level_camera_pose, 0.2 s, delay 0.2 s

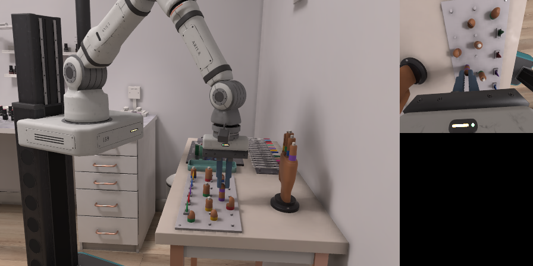R 69 313 813, 0 100 1, -100 0 5, 9. Base. Camera 361, 1 22 98, 100 -3 0
R517578453500600501400500505009 B500500500

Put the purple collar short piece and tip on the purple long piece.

R525557450500600501400500505000
